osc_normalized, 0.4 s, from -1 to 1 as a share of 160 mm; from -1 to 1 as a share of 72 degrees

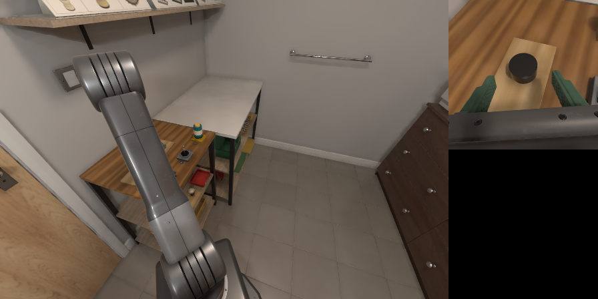R 680 92 65, 78 -18 -61, -22 -98 1, 78. Base. Camera -87 -25 648, 72 -24 -66, -31 -95 0

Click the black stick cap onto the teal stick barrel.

[0.043, -0.011, -0.034, 0.000, 0.000, 0.000, -0.43, 0.000, 0.000, 0.000]
